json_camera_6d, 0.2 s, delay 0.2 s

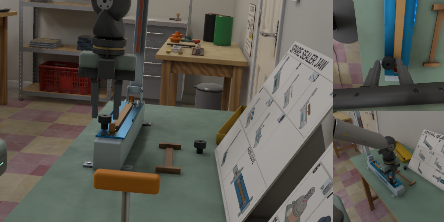R -125 3 1060, -8 97 23, 100 7 5, 32. Base. Camera 360, 7 -97 -23
{"arm": {"position": [-0.125, 0.003, 1.060], "rotation": [-0.031, -0.232, 0.972, 0.996, 0.069, 0.049], "gripper": 0.032}, "base": [0.000, 0.000, 0.000]}

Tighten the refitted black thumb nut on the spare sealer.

{"arm": {"position": [-0.125, 0.003, 1.060], "rotation": [-0.315, -0.241, 0.918, 0.946, -0.001, 0.324], "gripper": 0.000}, "base": [0.000, 0.000, 0.000]}
